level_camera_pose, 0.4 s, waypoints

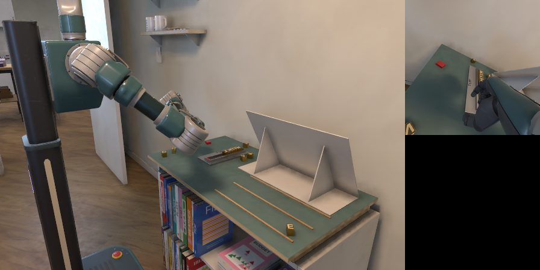R -36 428 1188, 1 100 6, 95 -2 30, 27, tips 15 18 124, 15 76 125, 6 43 74, -10 40 66, -22 39 59. Base. Camera 569, 0 32 95, 100 1 0
R491607547501600506595498530027t500500500i500500500m500500500r500500500l500500500 B500500500

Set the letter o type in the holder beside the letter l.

R480607548506600497568498573027m500500499l500500499
